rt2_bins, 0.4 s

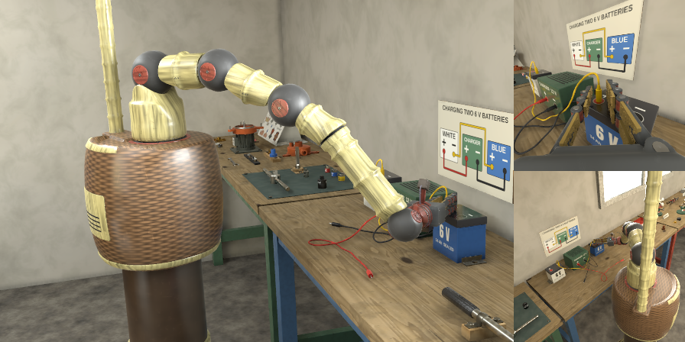R 626 -556 148, 93 36 -4, 36 -93 2, 29. Base. Camera -697 -1695 643, 52 83 -22, 84 -54 -6

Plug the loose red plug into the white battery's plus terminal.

0 124 126 129 128 128 128 196 128 128 128
